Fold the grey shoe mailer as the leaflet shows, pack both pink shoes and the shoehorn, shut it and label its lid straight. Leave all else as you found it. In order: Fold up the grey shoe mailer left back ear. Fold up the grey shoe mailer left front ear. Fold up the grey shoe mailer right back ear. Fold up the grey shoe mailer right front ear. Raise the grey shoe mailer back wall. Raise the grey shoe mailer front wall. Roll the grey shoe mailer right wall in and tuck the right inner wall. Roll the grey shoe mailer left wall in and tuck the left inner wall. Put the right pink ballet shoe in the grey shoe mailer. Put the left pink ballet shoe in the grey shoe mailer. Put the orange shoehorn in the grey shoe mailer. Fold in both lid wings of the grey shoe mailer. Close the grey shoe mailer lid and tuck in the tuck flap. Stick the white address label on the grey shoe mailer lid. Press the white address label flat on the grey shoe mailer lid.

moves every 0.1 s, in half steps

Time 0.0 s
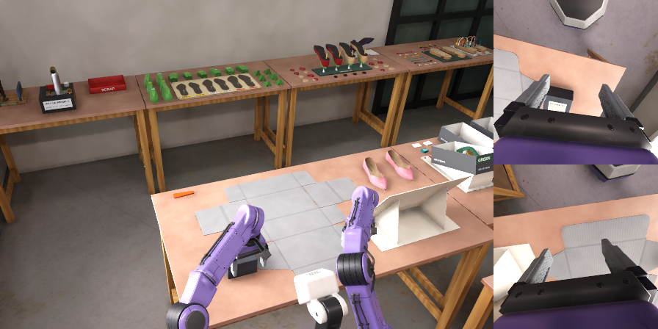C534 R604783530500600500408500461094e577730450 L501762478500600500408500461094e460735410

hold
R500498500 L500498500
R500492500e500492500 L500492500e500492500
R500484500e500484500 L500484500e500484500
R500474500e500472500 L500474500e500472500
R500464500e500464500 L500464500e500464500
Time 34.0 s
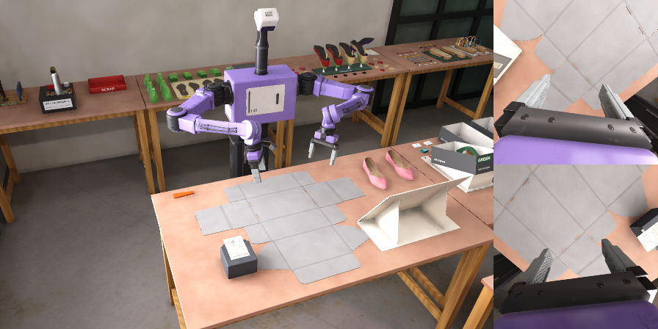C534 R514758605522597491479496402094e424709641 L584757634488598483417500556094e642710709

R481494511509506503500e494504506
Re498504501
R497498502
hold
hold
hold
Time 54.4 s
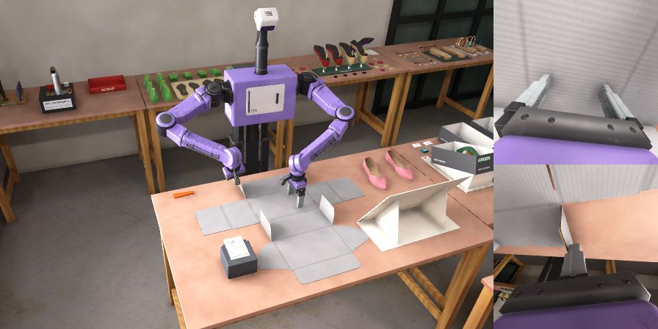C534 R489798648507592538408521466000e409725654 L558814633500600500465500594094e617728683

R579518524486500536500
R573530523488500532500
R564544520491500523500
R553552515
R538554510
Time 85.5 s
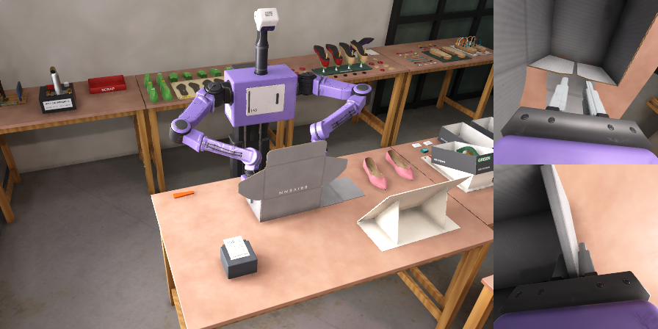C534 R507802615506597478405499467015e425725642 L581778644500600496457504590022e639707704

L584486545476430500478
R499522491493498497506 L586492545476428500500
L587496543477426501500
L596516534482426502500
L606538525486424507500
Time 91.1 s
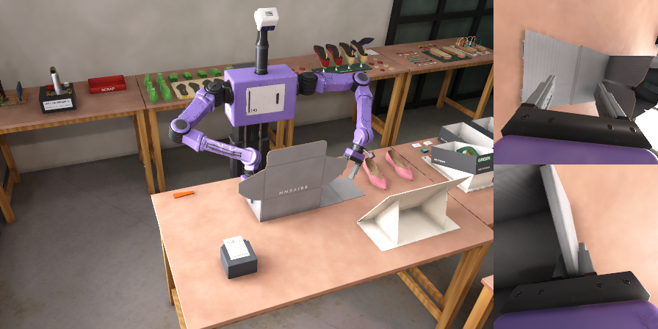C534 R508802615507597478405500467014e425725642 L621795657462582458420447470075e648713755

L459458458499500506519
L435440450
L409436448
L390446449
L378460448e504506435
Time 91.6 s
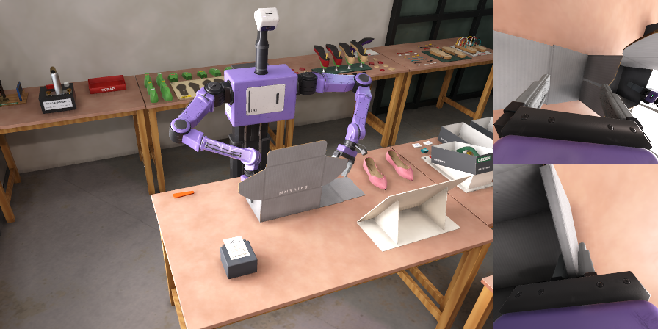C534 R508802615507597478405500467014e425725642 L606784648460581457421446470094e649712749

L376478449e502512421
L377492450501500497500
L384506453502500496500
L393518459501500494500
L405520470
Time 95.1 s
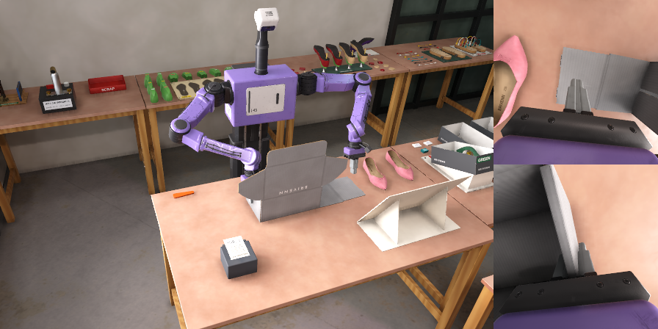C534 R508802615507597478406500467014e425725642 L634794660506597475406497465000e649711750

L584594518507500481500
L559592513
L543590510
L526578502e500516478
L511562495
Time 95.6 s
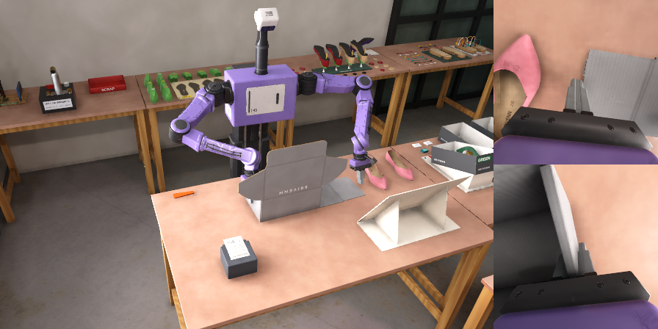C534 R508802615507597478406500467014e425725642 L645811663512597477406504466000e649714746

L494540487
L484522484
L484510487
hold
hold
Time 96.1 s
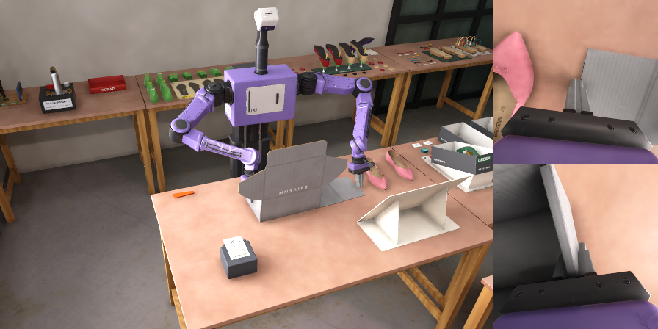C534 R508802615507597478406500467014e425725642 L643814662513596477406504465000e649715743

L493506493
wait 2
L493496493499500506500
L493482493497500509500
L489462491493500519500
L483442490491500526500
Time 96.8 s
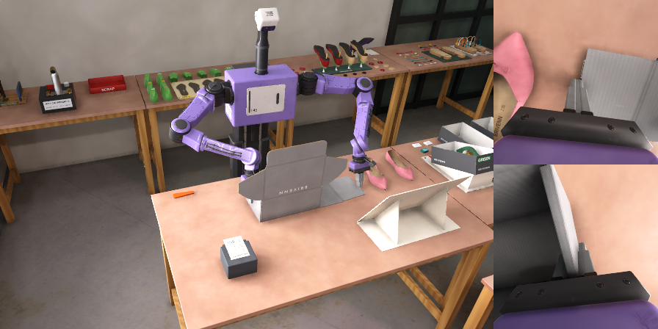C534 R508802615507597478406499467014e425725642 L643812662510597476406501465000e649715745

L474428486486500533500
L464420483485500542500
L451416478483500546500
L439418474482500548500
L429428471484502547500
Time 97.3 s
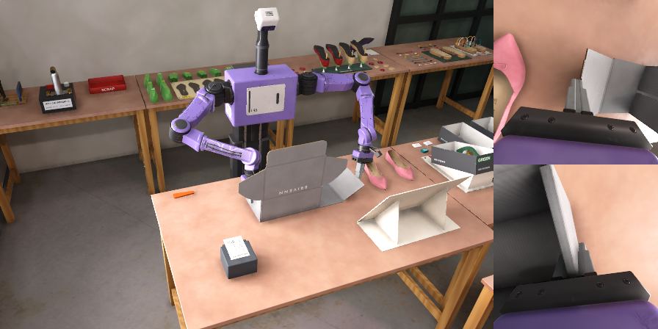C534 R508802615507597478406500467014e425725642 L638796660485593466410473466000e648712754

L424444469484502544500
L426476483487500535500
L430508497491500526520
L443534502
L457540498497500509539
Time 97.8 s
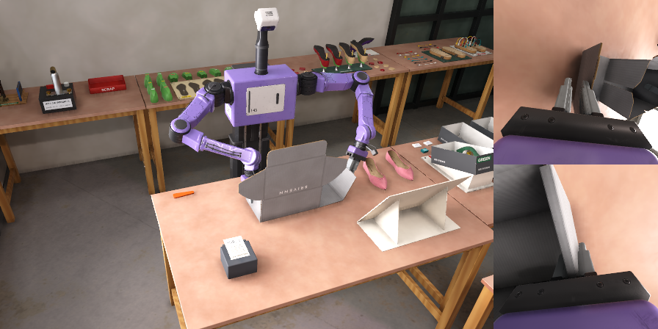C534 R508802615507597478406500466014e425725642 L624792657465584459418451469020e648712756

L466530489497500507500
L472512483497500507528
L470484470497500507500
L459458458499502506520
L435440450
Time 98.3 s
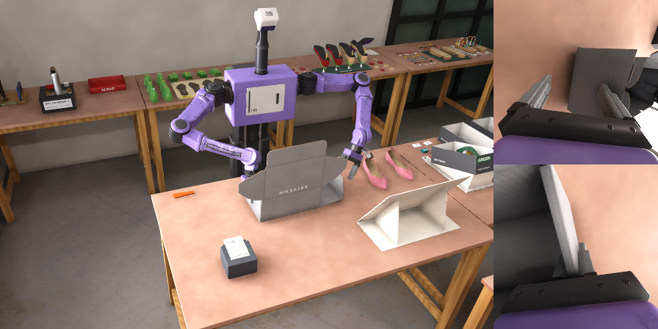C534 R508802615507597478406500467014e425725642 L617793654461581457421446471094e648713752

L409436448
L388446448
L378460448
Re498510504 L376478449e501502415
L377492450501500497500e494506402
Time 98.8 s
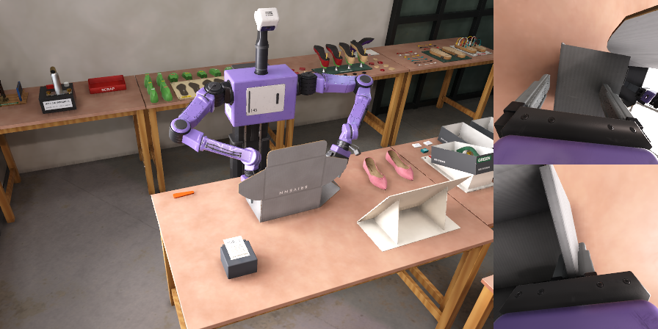C534 R508802615507597478406500467014e425725642 L597782644460581457421446471094e649711740

L384508453502500496500
L392518457501500494500
L405520470502500496500
L418518483
L438512491504500495500
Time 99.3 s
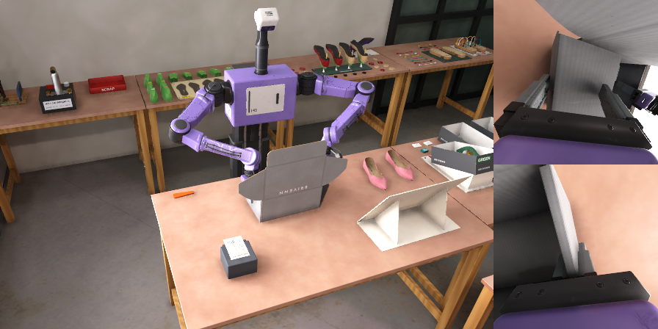C534 R508802615507597478406500467014e425725642 L576784638462583458420449470094e647713722

L458508492503500491500
L478504493503500491500
hold
hold
L499504496502500499500
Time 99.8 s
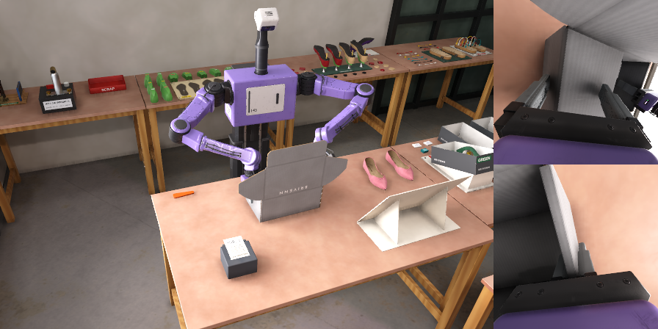C534 R508802615507597478406500467014e425725642 L570785637466585459417453470094e645712716

L499504496
hold
L498506497504500492500
L494514499509500477500
L492520498514500464500
L492526496516498456500
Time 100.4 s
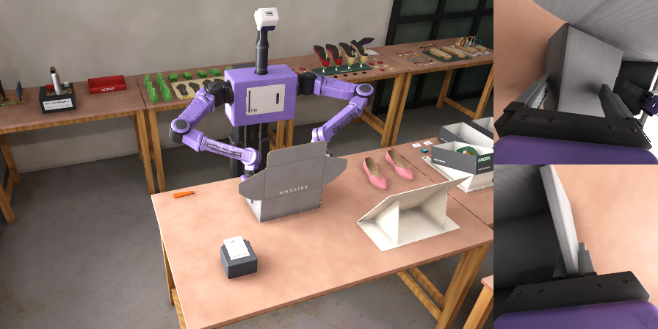C534 R508802615507597478406500467014e425725642 L570787638474589463414461468094e643711711

L494530494517498454500
L496532493516498456500
L499534496515500458500
L505536497513500462500
L512534499511500471494
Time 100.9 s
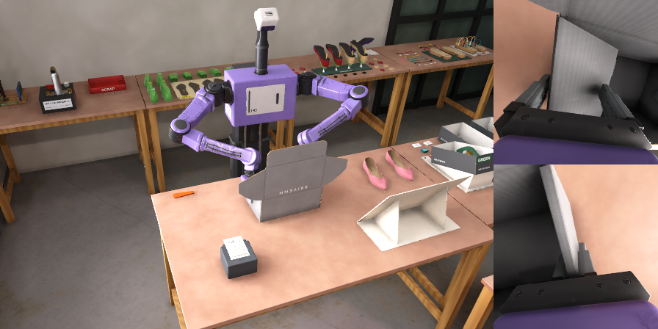C534 R508802615507597478406500467014e425725642 L569793637502596473407492465094e632707694

L518530502
L525526505504500492482
L529524507
L527524508500500500490
L526522506500500500482
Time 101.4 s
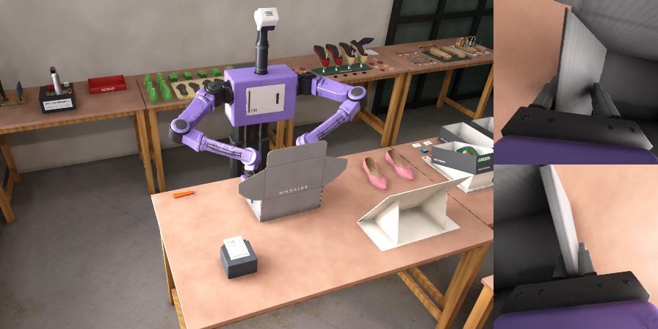C534 R508802615507597478406500467014e425725642 L574797639509597476407500464061e631707693

L523518506500500500475
L522518504
L517518503502500499491
L516522502
L516522502502500499492
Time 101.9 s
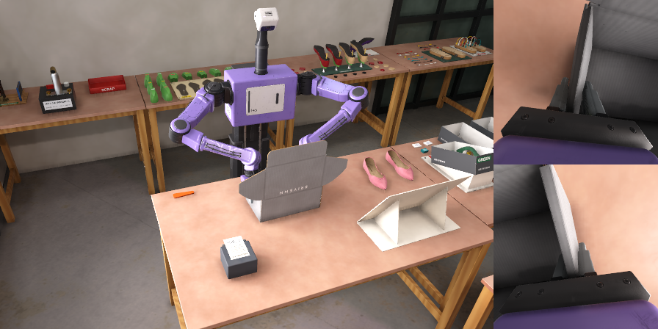C534 R508802615508597478406500467014e425725642 L577800640509596475406500465029e633708695

L518528502
L517530500
hold
hold
hold
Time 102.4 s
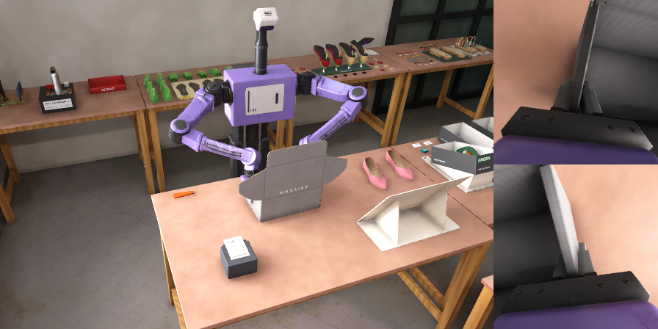C534 R508802615508597478406500467014e425725642 L577801641509597477407501464022e633708695

hold
hold
L515524497
R504504495500500500500 L504504495500500500500
hold
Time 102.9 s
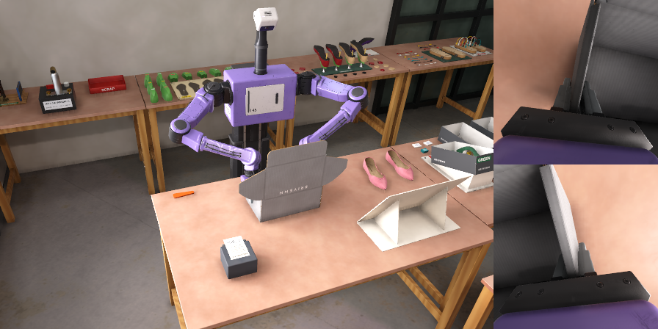C534 R508802615508597478406500467014e425725642 L577801641510597478407501463022e633708695

hold
hold
hold
R500512493494500499500 L505510497496502501507
R499520491491500497500 L508516497496502501497
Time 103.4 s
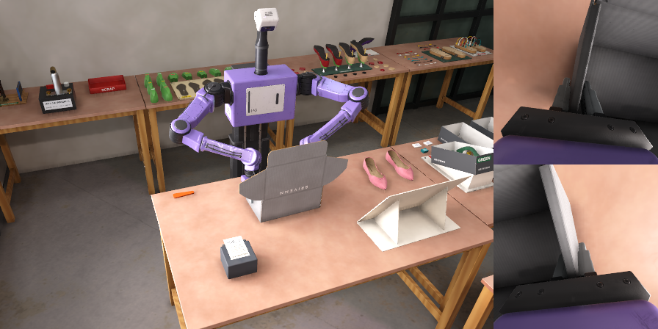C534 R508802615507598479406500466014e425725642 L578801641509597478407501463029e633708695

R499522491 L511522498494504499492
L514528500494504499500
L514528500494504499497
hold
L514528500494502499496
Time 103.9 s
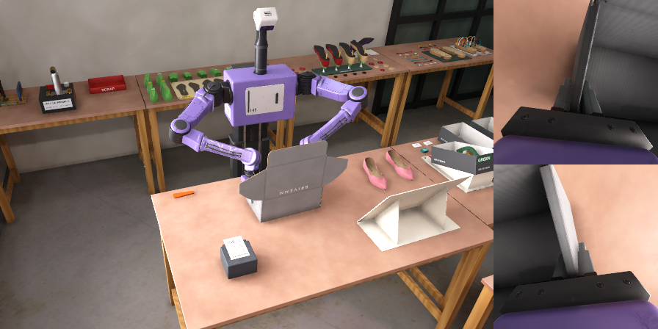C534 R508802615508597478406500466014e425725642 L578801641509597477407500464021e633708695

hold
hold
hold
hold
L512526499
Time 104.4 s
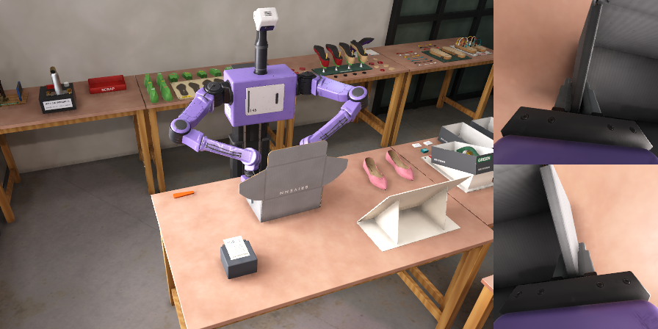C534 R508802615508597478406500466014e425725642 L578801641509597478407500463019e633708695

hold
hold
L514520500497504495494
L517514500498504489500
L518508502497504485500
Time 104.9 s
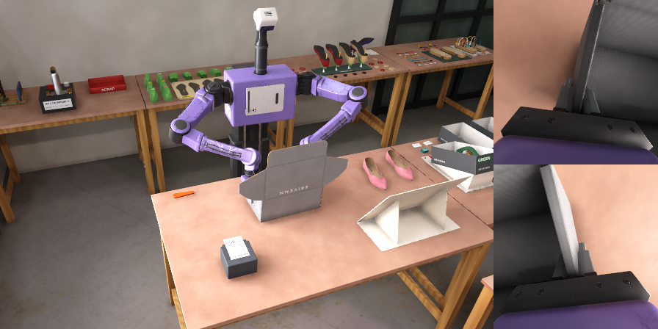C534 R508802614508597478406500466014e425725642 L578801641511597479407502463017e633708695

L517504500499504484494
L516502499
L513502498496504491500
hold
hold
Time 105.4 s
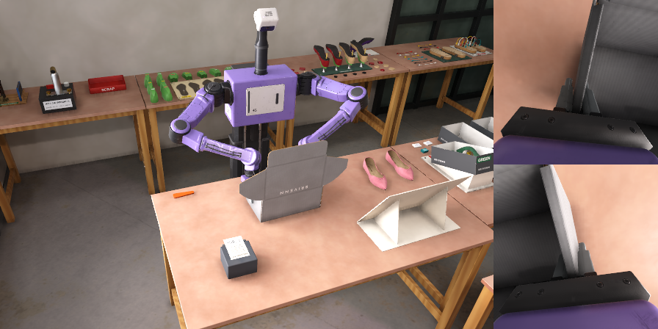C534 R508802614508597478406500466014e425725642 L579801642515597481407508464016e631707693

hold
hold
hold
hold
L511504495494504494508
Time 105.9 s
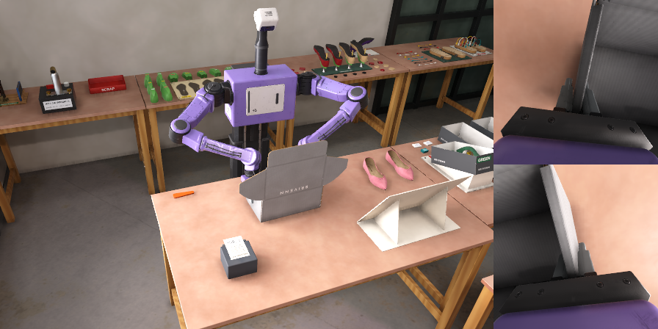C534 R508802614508597478406500466014e425725642 L579801642516597481407508464016e631707693

L509510496
L509520496
L509530496495502496508
L509536496
hold
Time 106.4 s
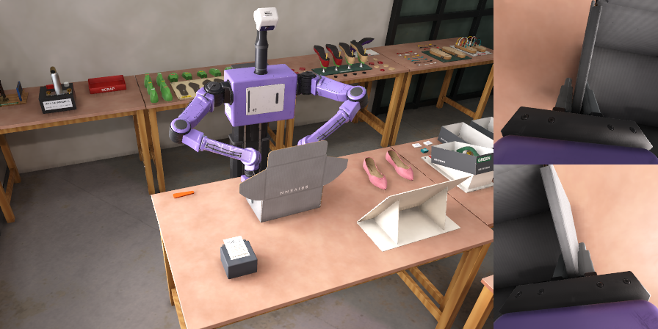C534 R508802614508597478406500466014e425725642 L579801642517596480407508464018e631707693

L509536496498502497508
hold
L509530496496504498508
R496522493
L509528496495504496500
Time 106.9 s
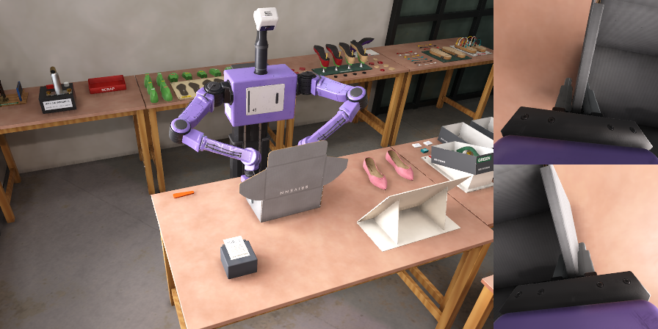C534 R508802614508597478406500466014e425725642 L579802642516597480407508464018e631707693

hold
hold
R496504493492500498520 L509508496495504496516
R496488493 L509490496
R497484495 L508484494
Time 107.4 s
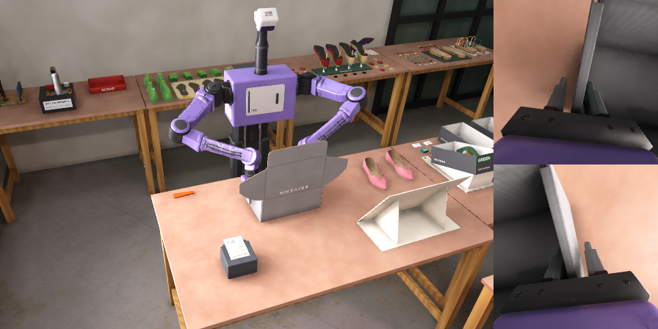C534 R508801614508597477406499466034e425725642 L580802642517597481407509464034e631707693

R499478496 L507478496
R499442503496500498500 L501444502
R497400507 L498400508
R495366511 L496368512
R487360513500500500520 L503360519
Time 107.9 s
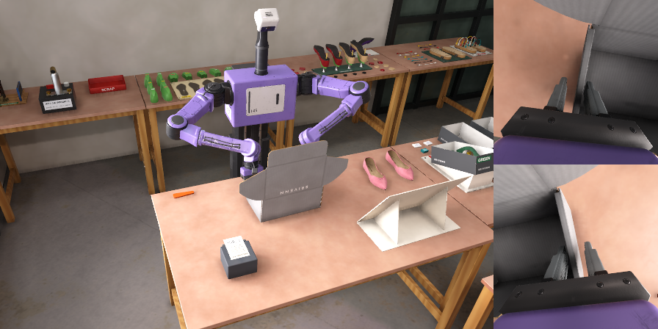C534 R507788614509596475406500466034e421719643 L580788642517596478407509465034e633699697

R460384515504500502500 L540390541
R428418515507498503536 L582426560500500500507
R405444516509498503500 L615468574500502500500
R393456517511498505519 L631494576498506501512
R389460517512498504500 L634510573497508502500
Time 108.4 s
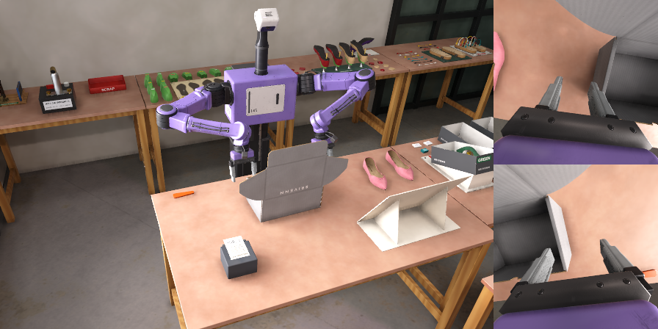C534 R494770617508597478406500466094e409710651 L596773653517596477406508466050e644694720

R392464515512498504500 L635520571498510504509
R422474509 L635524568498512504500
R456486506 L635526568498512504509
L637526567497512502500e467612677
L637526567495512503508e449600653
